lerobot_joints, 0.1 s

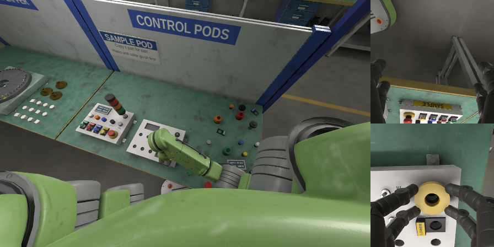R joints -52 -36 64 80 126 140 26, 272 52 72, 0 -1 -100, -88 47 0, 37, tips 19 -27 146, 18 26 146, -18 26 146, -18 -26 146. L joints 91 -13 59 69 96 -165 -113, 150 576 124, 31 -9 -95, 28 96 0, 126, tips 18 74 147, 18 -74 147, -18 -74 147, -18 74 147. Torso joints 740. Base. Head -10 62. Camera 94 -9 768, 46 -8 -88, -18 -98 0
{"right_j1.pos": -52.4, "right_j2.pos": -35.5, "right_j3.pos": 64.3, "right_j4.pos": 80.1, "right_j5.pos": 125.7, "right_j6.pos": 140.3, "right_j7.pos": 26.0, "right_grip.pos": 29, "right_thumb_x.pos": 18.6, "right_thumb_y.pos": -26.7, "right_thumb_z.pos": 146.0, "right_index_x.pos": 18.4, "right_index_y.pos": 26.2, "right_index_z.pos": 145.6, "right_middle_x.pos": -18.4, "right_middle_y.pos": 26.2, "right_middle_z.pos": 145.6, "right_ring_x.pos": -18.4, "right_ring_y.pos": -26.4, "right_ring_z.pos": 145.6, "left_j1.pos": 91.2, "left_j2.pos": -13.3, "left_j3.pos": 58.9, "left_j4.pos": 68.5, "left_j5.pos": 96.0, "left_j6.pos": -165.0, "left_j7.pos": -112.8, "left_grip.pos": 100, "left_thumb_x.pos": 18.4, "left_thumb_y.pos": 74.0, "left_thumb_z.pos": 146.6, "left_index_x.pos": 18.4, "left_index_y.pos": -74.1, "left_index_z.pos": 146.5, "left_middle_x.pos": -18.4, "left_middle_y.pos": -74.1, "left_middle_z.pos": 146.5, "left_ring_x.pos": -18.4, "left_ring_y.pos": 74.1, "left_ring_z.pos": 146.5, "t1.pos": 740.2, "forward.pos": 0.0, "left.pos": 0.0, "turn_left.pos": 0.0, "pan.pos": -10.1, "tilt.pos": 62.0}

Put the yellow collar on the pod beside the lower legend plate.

{"right_j1.pos": -52.2, "right_j2.pos": -34.8, "right_j3.pos": 62.6, "right_j4.pos": 80.3, "right_j5.pos": 126.8, "right_j6.pos": 138.8, "right_j7.pos": 26.9, "right_grip.pos": 17, "right_thumb_x.pos": 18.2, "right_thumb_y.pos": -18.2, "right_thumb_z.pos": 143.5, "right_index_x.pos": 18.4, "right_index_y.pos": 14.4, "right_index_z.pos": 142.6, "right_middle_x.pos": -18.4, "right_middle_y.pos": 13.5, "right_middle_z.pos": 142.2, "right_ring_x.pos": -18.4, "right_ring_y.pos": -14.0, "right_ring_z.pos": 142.2, "left_j1.pos": 91.2, "left_j2.pos": -13.3, "left_j3.pos": 58.9, "left_j4.pos": 68.5, "left_j5.pos": 96.0, "left_j6.pos": -165.0, "left_j7.pos": -112.8, "left_grip.pos": 100, "left_thumb_x.pos": 18.4, "left_thumb_y.pos": 74.0, "left_thumb_z.pos": 146.6, "left_index_x.pos": 18.4, "left_index_y.pos": -74.1, "left_index_z.pos": 146.5, "left_middle_x.pos": -18.4, "left_middle_y.pos": -74.1, "left_middle_z.pos": 146.5, "left_ring_x.pos": -18.4, "left_ring_y.pos": 74.1, "left_ring_z.pos": 146.5, "t1.pos": 740.2, "forward.pos": -0.1, "left.pos": -0.1, "turn_left.pos": 0.0, "pan.pos": -10.1, "tilt.pos": 62.0}
